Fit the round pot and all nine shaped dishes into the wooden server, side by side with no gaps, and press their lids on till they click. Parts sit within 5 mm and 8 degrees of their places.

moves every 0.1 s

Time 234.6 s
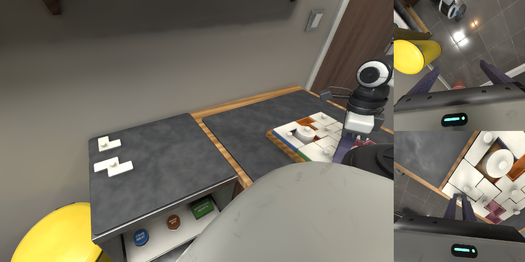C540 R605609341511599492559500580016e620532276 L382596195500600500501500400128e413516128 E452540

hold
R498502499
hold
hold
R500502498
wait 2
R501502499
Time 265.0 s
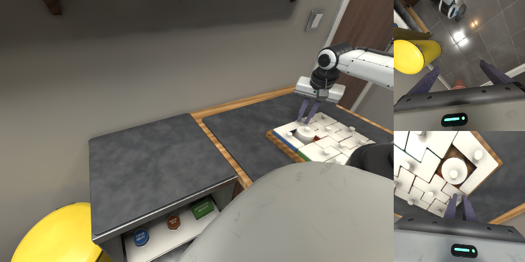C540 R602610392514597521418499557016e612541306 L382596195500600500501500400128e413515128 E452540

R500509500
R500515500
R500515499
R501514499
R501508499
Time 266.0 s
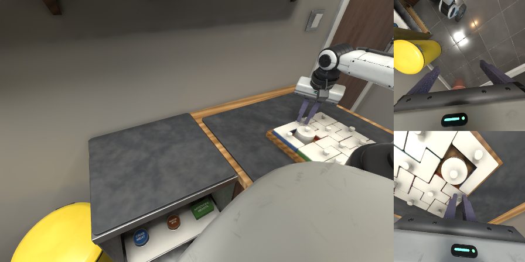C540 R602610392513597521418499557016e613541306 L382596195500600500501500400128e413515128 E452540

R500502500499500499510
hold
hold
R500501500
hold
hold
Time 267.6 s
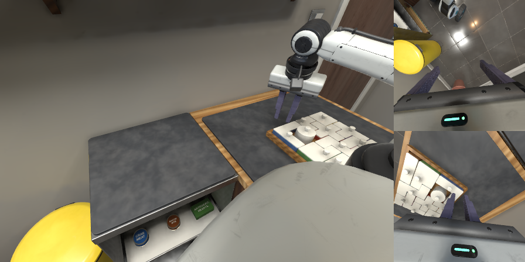C540 R569594374514597521418500557026e612541307 L382595195500600500501500400128e413515128 E452540

R454491475499500501500
R456492476
R466494482
R478496488
R490498494
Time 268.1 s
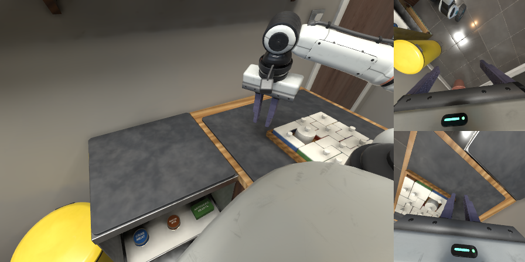C540 R549590363514597521418499557026e605540317 L382595195500600500501500400128e413515128 E452540

R497499498
R499500500
hold
hold
hold
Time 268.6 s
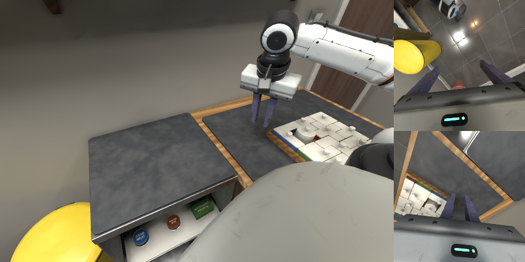C540 R548589363514597521418499557026e605541318 L382595195500600500501500400128e413515128 E452540

hold
hold
hold
hold
hold
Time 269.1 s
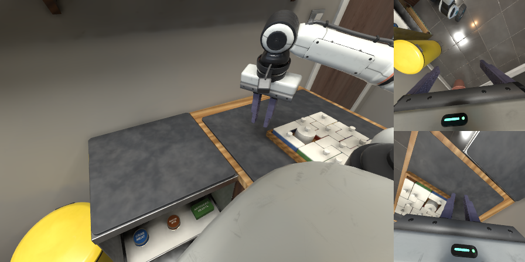C540 R548590363514597521418499557026e605541318 L382595195500600500501500400128e413515128 E452540

done
